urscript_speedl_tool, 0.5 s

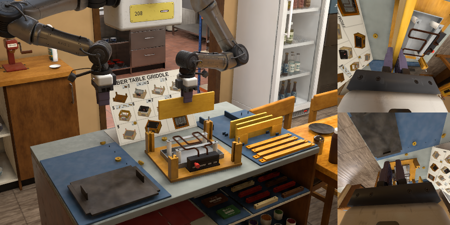R -232 513 1340, 0 100 -1, -42 1 91, 13. L 77 620 1644, 1 100 0, 43 0 -91, 10. Base. Camera 846, 0 38 92, 100 0 0

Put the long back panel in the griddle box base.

speedl(in_tool([0.000, 0.000, 0.000, 0.00, 0.00, 0.00]), a=5) # right
rq_move(221) # right
speedl(in_tool([-0.057, 0.002, 0.073, 0.01, -0.01, 0.02]), a=5) # left
rq_move(255) # left
set_base([0.000, 0.000, 0.000])
